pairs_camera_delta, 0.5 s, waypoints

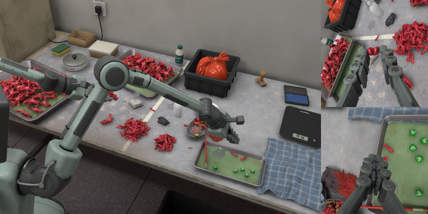R 281 123 1234, 55 47 69, -32 88 -34, 0. L -213 -49 1319, 76 18 62, 5 94 -33, 20. Camera 979, 1 -77 -64

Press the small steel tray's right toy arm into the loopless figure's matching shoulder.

R: position x=+6 y=+2 z=-1 rotation rx=-8.7 ry=+1.0 rz=-17.0 grip=+13 | L: position x=+0 y=+0 z=+0 grip=-20
